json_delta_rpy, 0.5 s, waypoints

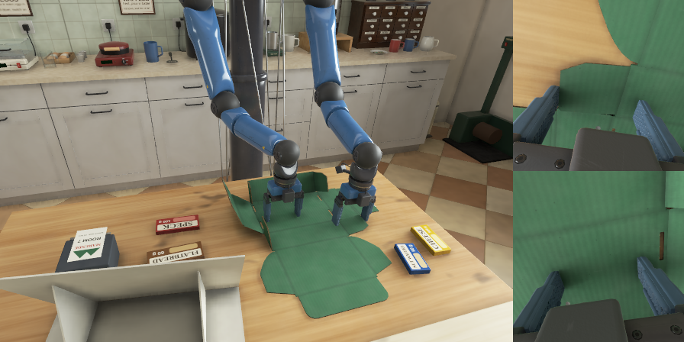R 509 -34 15, 1 0 -100, 2 -100 0, 93. L 589 164 22, 0 -5 -100, 2 -100 5, 94. Base. Camera 1283 -342 683, -82 23 -52, 26 97 2

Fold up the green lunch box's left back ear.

{"right": {"position": {"x": -2.1, "y": 1.9, "z": -18.2}, "rotation": {"roll": 0.0, "pitch": 0.3, "yaw": 0.5}, "grip": 1.00}, "left": {"position": {"x": 2.9, "y": -13.3, "z": 24.8}, "rotation": {"roll": -1.0, "pitch": 0.2, "yaw": -0.2}}, "base": {"forward": -0.2, "left": -0.2, "turn_left": 0.0}}
